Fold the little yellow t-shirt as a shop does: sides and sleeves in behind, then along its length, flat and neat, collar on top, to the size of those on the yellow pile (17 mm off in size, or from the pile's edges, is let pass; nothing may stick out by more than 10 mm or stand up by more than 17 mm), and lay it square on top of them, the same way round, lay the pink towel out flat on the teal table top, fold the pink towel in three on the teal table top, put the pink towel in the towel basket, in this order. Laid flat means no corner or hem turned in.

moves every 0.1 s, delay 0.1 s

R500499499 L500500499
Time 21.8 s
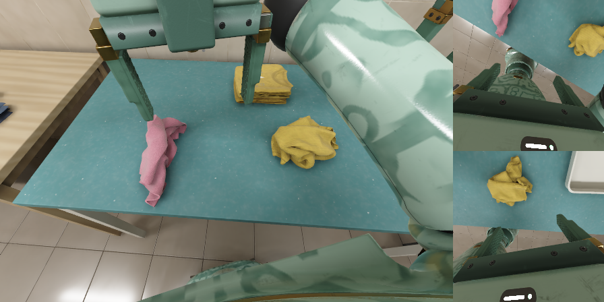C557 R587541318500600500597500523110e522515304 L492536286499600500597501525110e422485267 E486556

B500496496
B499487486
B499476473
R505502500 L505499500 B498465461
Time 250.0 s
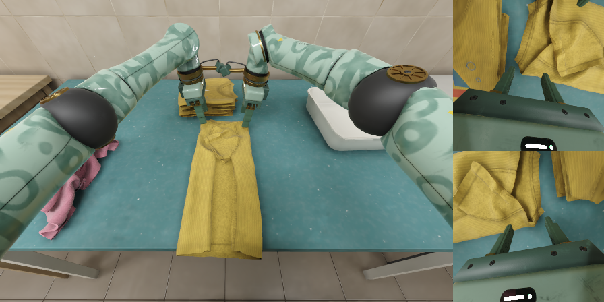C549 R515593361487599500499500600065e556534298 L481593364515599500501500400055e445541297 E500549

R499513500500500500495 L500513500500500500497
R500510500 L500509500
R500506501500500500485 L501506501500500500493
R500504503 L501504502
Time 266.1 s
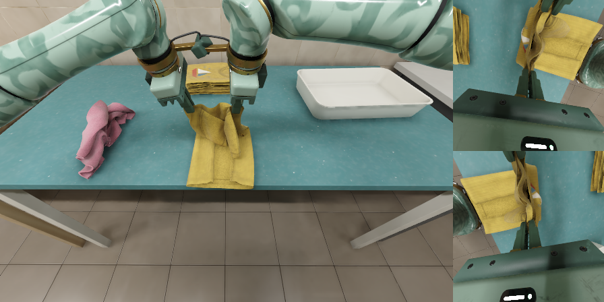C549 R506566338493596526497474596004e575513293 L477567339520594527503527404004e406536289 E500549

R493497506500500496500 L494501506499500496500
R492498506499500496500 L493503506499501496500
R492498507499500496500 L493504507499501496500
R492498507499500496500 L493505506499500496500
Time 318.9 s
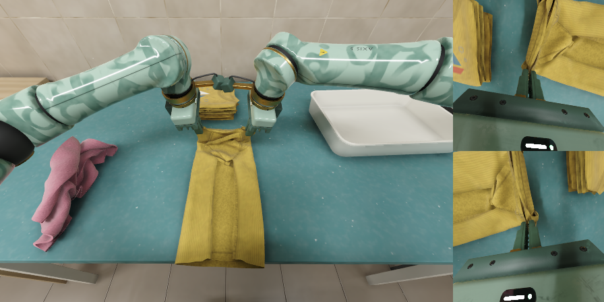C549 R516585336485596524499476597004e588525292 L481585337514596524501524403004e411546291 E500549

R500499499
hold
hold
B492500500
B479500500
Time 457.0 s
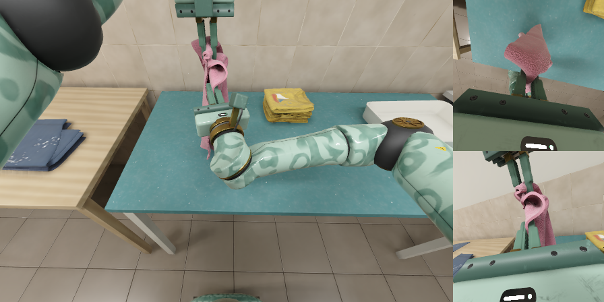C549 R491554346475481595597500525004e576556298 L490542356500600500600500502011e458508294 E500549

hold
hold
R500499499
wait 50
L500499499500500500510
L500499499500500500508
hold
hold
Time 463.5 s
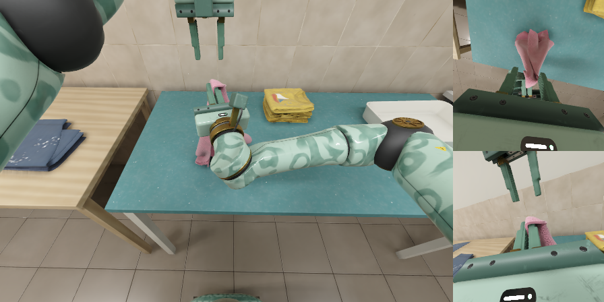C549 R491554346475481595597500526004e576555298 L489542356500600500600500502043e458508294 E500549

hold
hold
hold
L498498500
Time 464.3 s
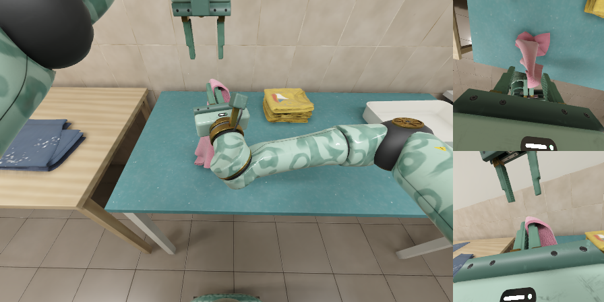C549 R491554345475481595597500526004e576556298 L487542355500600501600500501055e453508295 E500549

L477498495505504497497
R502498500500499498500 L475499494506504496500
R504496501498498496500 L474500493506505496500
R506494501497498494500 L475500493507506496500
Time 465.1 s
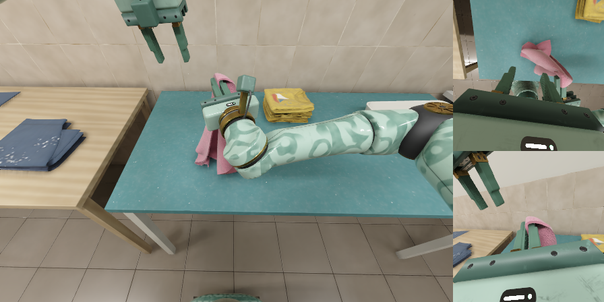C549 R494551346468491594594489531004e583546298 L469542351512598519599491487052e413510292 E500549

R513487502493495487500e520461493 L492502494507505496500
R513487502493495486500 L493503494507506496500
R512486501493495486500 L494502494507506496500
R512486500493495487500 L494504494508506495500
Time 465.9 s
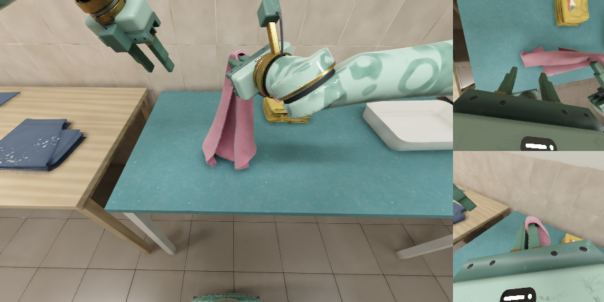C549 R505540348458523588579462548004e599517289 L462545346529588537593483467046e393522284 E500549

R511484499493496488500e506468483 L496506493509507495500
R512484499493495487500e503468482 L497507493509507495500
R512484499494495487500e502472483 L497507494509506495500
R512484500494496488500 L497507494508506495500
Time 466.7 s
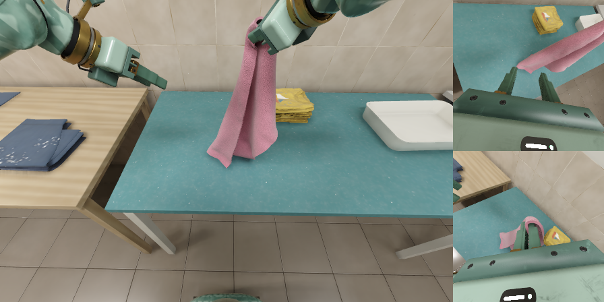C549 R515528348462554575555448565004e601495276 L460551341549571550582482445046e379537272 E500549

R510484499493495488500 L503507493509506495500
R509484499494496488500 L505507493509507494500
R508484499494496488500 L508508493509508494500
R507485498494496487500 L509508493510508494500
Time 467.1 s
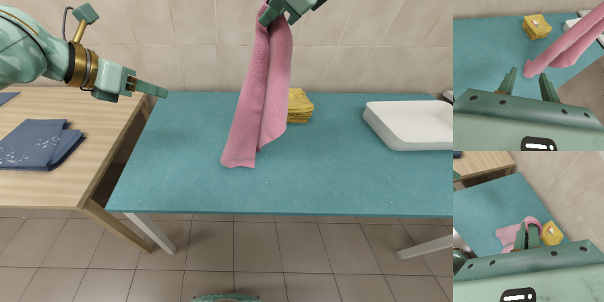C549 R519521348468567567541446574004e598491274 L461555338559560553574485435046e375544265 E500549

R508484498494496487500 L511509492510508494500
R507483496494495487500 L511509492510507494500
R507482495493495487500 L512509492510507495500
R507483494493495487500 L512508493509507495500
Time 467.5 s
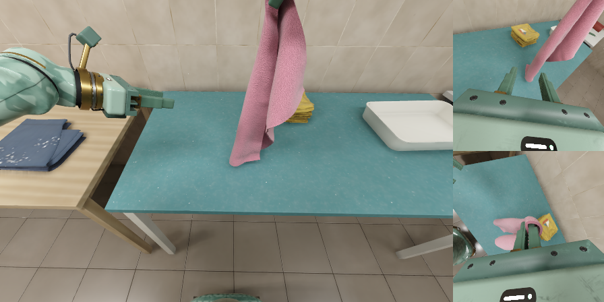C549 R522514347477578558525447581004e592486274 L466559335570547554565489425046e373550261 E500549

R507483494494495487500 L512508493509507495500
R506484494494496487500 L511507494508506495500
R506486494495497488500e479489497 L510506494507505496500
R505488495496497490500e482492498 L509505495506504496500
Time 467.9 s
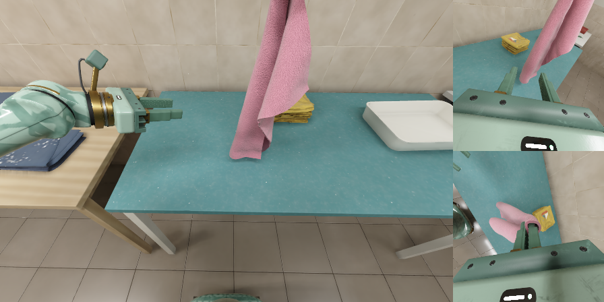C549 R525507345489587549509452587004e584482274 L471562332578534552557495418046e373555258 E500549

R503491496497498493500e488497501 L507504496505503497500
R502496498498499497500e494499502
R501499499
hold
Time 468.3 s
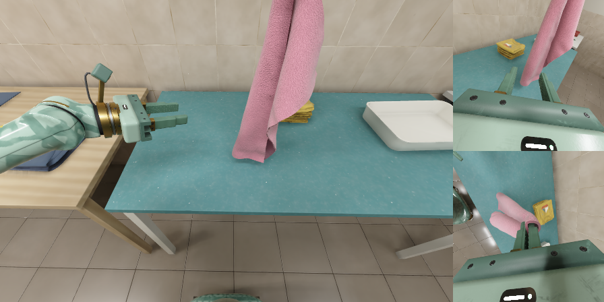C549 R527503344497590544501456590004e579480274 L474564331582527551553499415046e373558257 E500549

hold
R501497498500499498500 L503501499501501500500
R501495498499499497500 L505502498502502499500
R501496498499499498500
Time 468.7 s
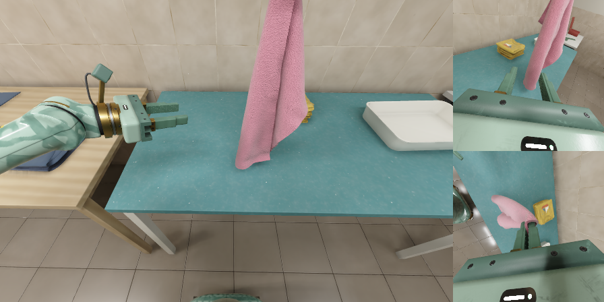C549 R527503344498590544500456590004e578479274 L474564331582527550552499415046e373558258 E500549

hold
R500499499
hold
hold
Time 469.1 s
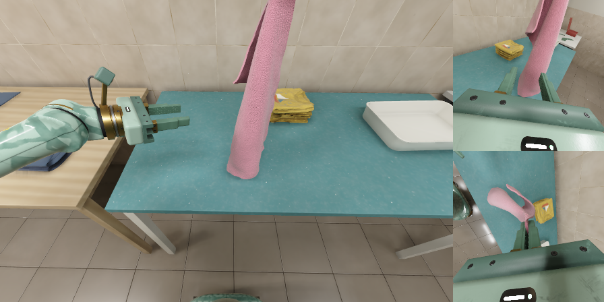C549 R527502343499590543499457590004e577479274 L475565330583526550551500414046e373559258 E500549

hold
hold
hold
hold
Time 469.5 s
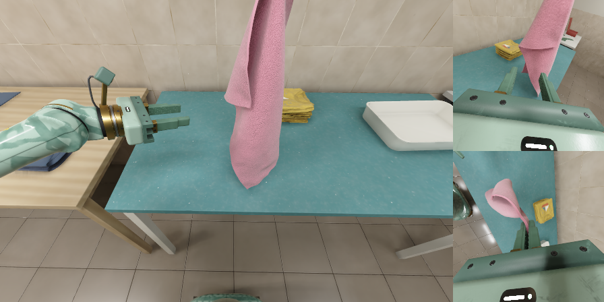C549 R527502343499590543499457590004e577479274 L475565330583526550551500414046e373559258 E500549

hold
hold
hold
hold
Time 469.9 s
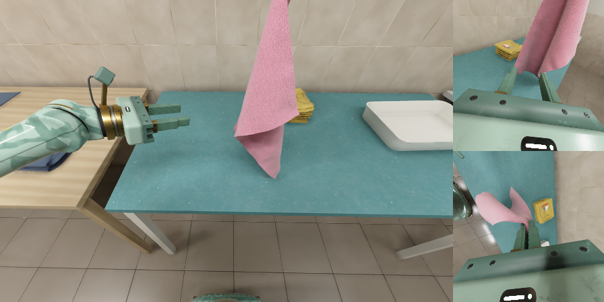C549 R527502343499590543499457590004e577479274 L475565330583526550551500414046e373559258 E500549

hold
hold
hold
hold
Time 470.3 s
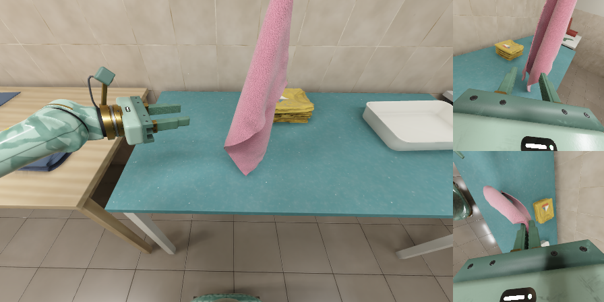C549 R527502343499590543499457590004e577479274 L475565330583526550551500414046e373559258 E500549

hold
hold
hold
hold
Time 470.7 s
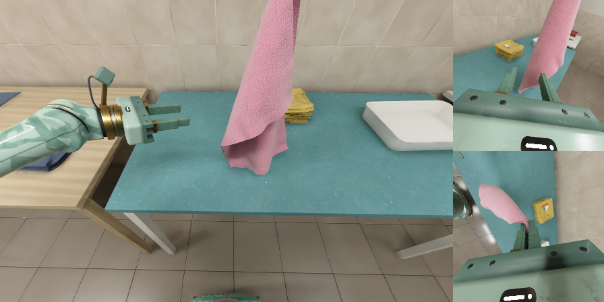C549 R527502343499590543499457590004e577479274 L475565330583526550551500414046e373559258 E500549

hold
hold
hold
hold
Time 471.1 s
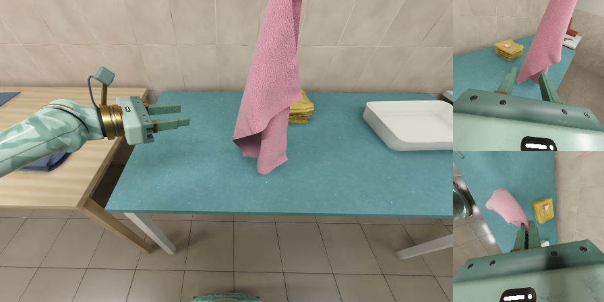C549 R527502343499590543499457590004e577479274 L475565330583526550551500414046e373559258 E500549

hold
hold
hold
hold
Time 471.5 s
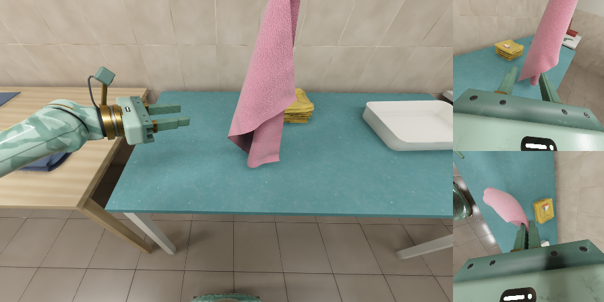C549 R527502343499590543499457590004e577479274 L475565330583526550551500414046e373559258 E500549

hold
hold
hold
hold
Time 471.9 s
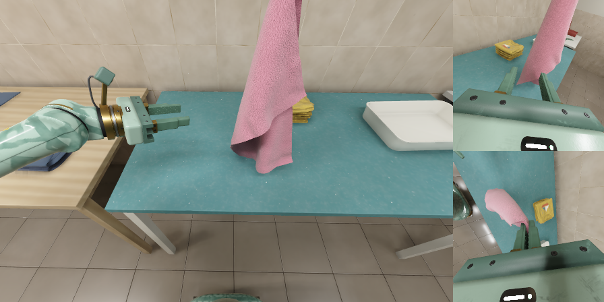C549 R527502343499590543499457590004e577479274 L475565330583526550551500414046e373559258 E500549

hold
hold
hold
hold
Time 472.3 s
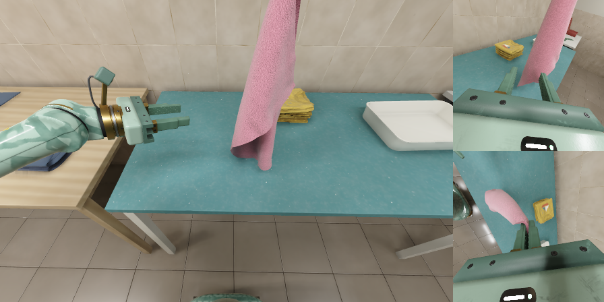C549 R527502343499590543499457590004e577479274 L475565330583526550551500414046e373559258 E500549

hold
hold
hold
hold
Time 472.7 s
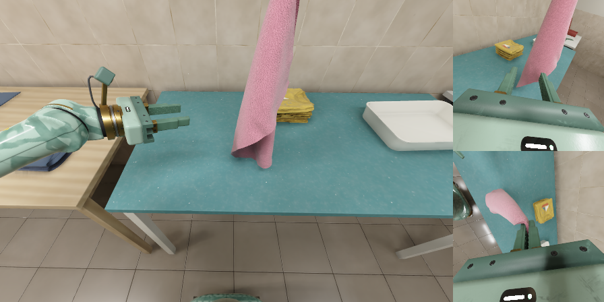C549 R527502343499590543499457590004e577479274 L475565330583526550551500414046e373559258 E500549

hold
hold
hold
hold
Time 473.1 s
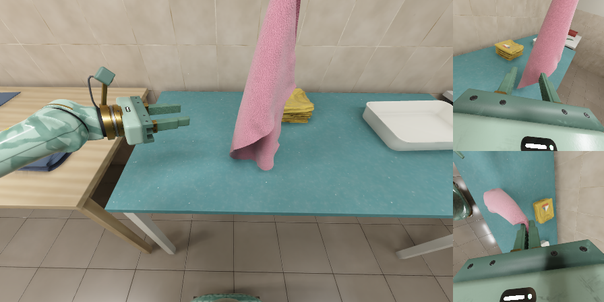C549 R527502343499590543499457590004e577479274 L475565330583526550551500414046e373559258 E500549

hold
hold
hold
hold
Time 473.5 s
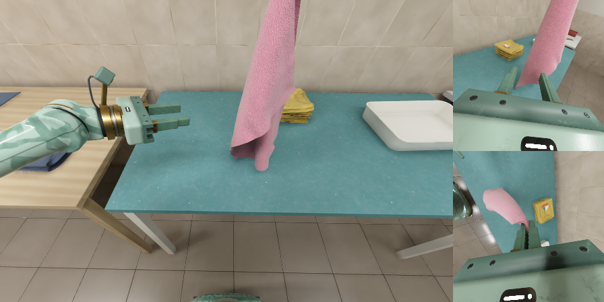C549 R527502343499590543499457590004e577479274 L475565330583526550551500414046e373559258 E500549

hold
hold
hold
hold
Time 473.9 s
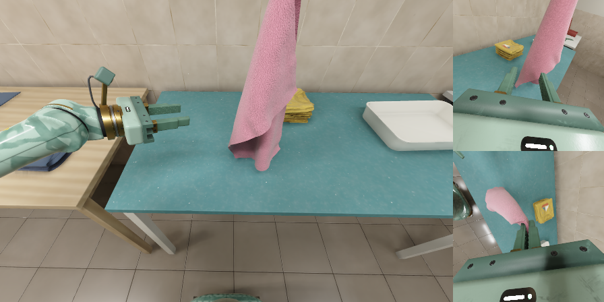C549 R527502343499590543499457590004e577479274 L475565330583526550551500414046e373559258 E500549

hold
hold
hold
hold
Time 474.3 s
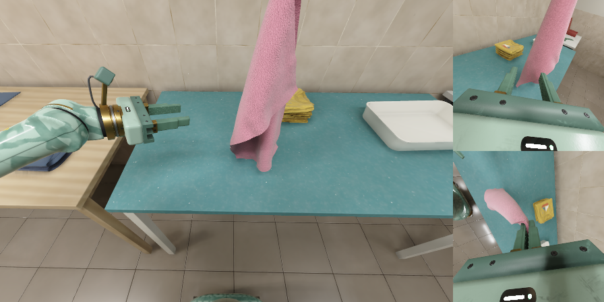C549 R527502343499590543499457590004e577479274 L475565330583526550551500414046e373559258 E500549

hold
hold
hold
hold
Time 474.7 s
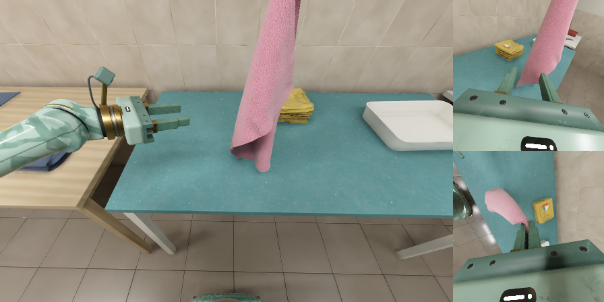C549 R527502343499590543499457590004e577479274 L475565330583526550551500414046e373559258 E500549

hold
hold
hold
hold
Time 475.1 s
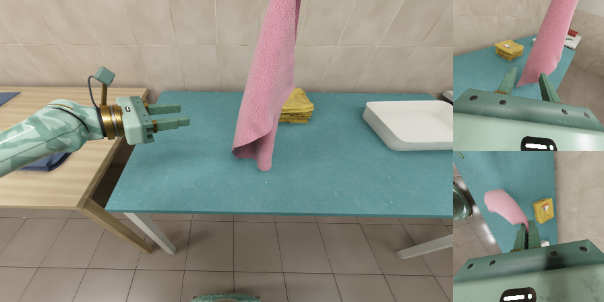C549 R527502343499590543499457590004e577479274 L475565330583526550551500414046e373559258 E500549

hold
hold
hold
hold
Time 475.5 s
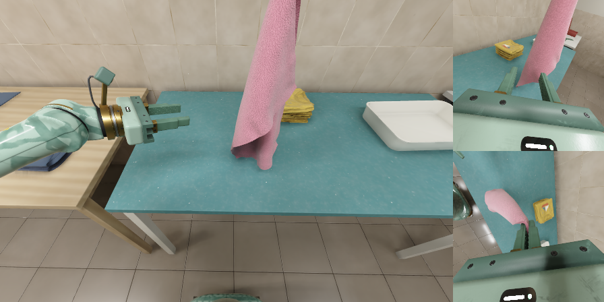C549 R527502343499590543499457590004e577479274 L475565330583526550551500414046e373559258 E500549

hold
hold
hold
hold
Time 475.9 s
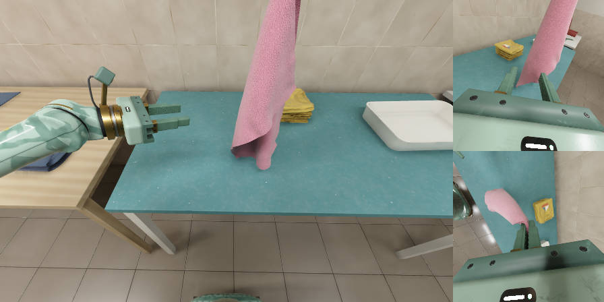C549 R527502343499590543499457590004e577479274 L475565330583526550551500414046e373559258 E500549

hold
hold
hold
hold
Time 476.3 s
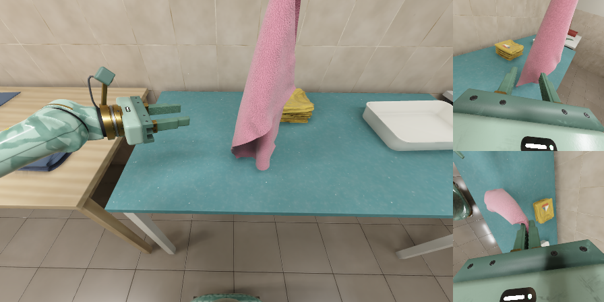C549 R527502343499590543499457590004e577479274 L475565330583526550551500414046e373559258 E500549

hold
hold
hold
hold
